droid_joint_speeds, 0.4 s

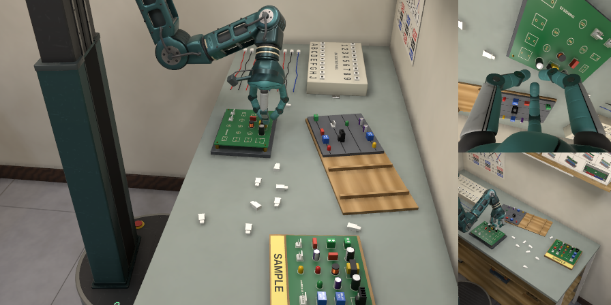R joints 6 9 105 -43 -111 -101, 409 -104 89, 2 -1 -100, 20 98 0, 17, tips 0 -18 152, 15 8 152, -14 8 152. Torso joints 742. Base. Camera 357 -1232 715, -4 84 -55, 100 2 -4

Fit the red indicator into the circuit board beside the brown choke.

[0.11, 0.46, -0.67, 0.09, -0.01, 0.64, 0.92, 0.000, 0.002, 0.002, 0.000, 0.000, 0.003, 0.000, 0.000, 0.003, 0.000, 0.000, 0.000, 0.000]
